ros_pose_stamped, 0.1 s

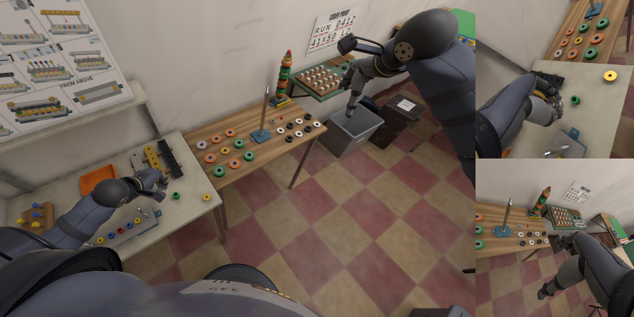R 600 -197 1188, 0 0 -100, 100 0 0, 96, tips 15 -12 123, 21 106 124, 4 106 125, -13 107 122, -28 104 102. L 361 329 911, 0 0 -100, -100 -5 0, 15, tips 15 -32 124, 24 -61 126, 6 -62 125, -10 -41 57, -22 -42 52. Base. Camera 121 13 1520, 57 10 -82, 18 -98 0
right_pose: {position: {x: 0.5997, y: -0.1972, z: 1.1880}, orientation: {x: -0.707, y: -0.707, z: 0.000, w: 0.001}}
right_gripper: {position: 0.0960}
right_thumb: {thumb_x: 0.0150, thumb_y: -0.0120, thumb_z: 0.1231}
right_index: {index_x: 0.0211, index_y: 0.1057, index_z: 0.1242}
right_middle: {middle_x: 0.0040, middle_y: 0.1063, middle_z: 0.1253}
right_ring: {ring_x: -0.0125, ring_y: 0.1067, ring_z: 0.1216}
right_little: {little_x: -0.0281, little_y: 0.1044, little_z: 0.1022}
left_pose: {position: {x: 0.3613, y: 0.3289, z: 0.9110}, orientation: {x: -0.726, y: 0.688, z: -0.001, w: 0.001}}
left_gripper: {position: 0.0148}
left_thumb: {thumb_x: 0.0147, thumb_y: -0.0320, thumb_z: 0.1241}
left_index: {index_x: 0.0238, index_y: -0.0614, index_z: 0.1256}
left_middle: {middle_x: 0.0063, middle_y: -0.0622, middle_z: 0.1253}
left_ring: {ring_x: -0.0099, ring_y: -0.0412, ring_z: 0.0569}
left_little: {little_x: -0.0218, little_y: -0.0415, little_z: 0.0516}
base: {forward: 0.0000, left: 0.0000, turn_left: 0.000}

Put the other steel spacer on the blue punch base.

right_pose: {position: {x: 0.5996, y: -0.1971, z: 1.1880}, orientation: {x: -0.707, y: -0.707, z: 0.000, w: 0.000}}
left_pose: {position: {x: 0.3230, y: 0.3554, z: 0.9318}, orientation: {x: -0.692, y: 0.722, z: -0.001, w: 0.001}}
left_gripper: {position: 0.0003}
left_thumb: {thumb_x: 0.0158, thumb_y: -0.0401, thumb_z: 0.1220}
left_index: {index_x: 0.0230, index_y: -0.0567, index_z: 0.1243}
left_middle: {middle_x: 0.0062, middle_y: -0.0584, middle_z: 0.1242}
left_ring: {ring_x: -0.0099, ring_y: -0.0422, ring_z: 0.0560}
left_little: {little_x: -0.0215, little_y: -0.0416, little_z: 0.0515}
